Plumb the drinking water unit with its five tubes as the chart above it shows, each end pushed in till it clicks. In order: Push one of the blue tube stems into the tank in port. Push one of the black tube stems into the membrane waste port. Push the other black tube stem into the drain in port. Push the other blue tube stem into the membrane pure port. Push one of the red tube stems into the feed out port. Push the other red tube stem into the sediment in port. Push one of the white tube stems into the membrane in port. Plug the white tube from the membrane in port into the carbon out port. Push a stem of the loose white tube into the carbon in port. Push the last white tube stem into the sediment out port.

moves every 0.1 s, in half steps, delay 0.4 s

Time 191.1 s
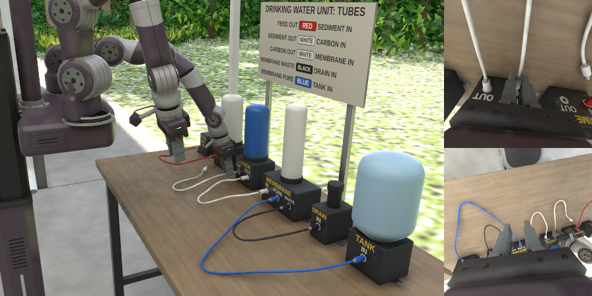C518 R471596523511595529453480586028e439476512 L509646618524596512455500590014e450538608

L508498506
L508500506
L508498506
L510498506500500498500
L514500509
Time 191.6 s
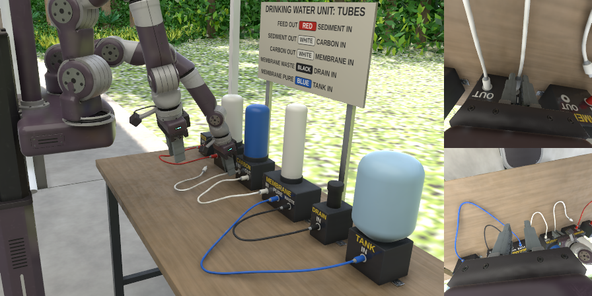C518 R471596523511595529453480586028e439476512 L511645619524596512455500590014e450539608

L514500509
L514498509500500496500
L518498511
L519498513
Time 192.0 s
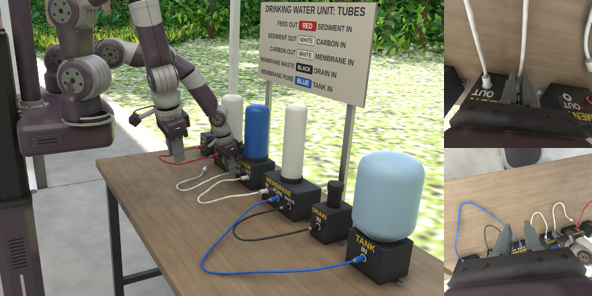C518 R471596523511595529453480586028e439476512 L512645619524596512456500590014e450541609

L522498511502500494500
L522496511
L527496513
L531494515
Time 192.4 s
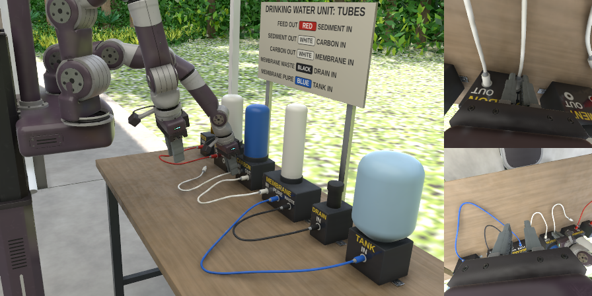C518 R470596522511595529453480586028e439476512 L514645620524596512456500590014e450542609

L502502504500500500500
hold
hold
hold
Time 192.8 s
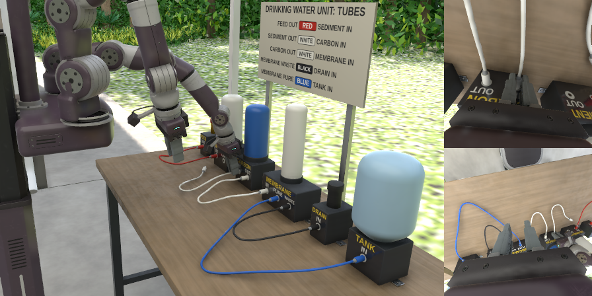C518 R470596522511595529453480586028e439476512 L514645620524596512456500590014e450544609

hold
L498498502
L498498502500500500500
hold
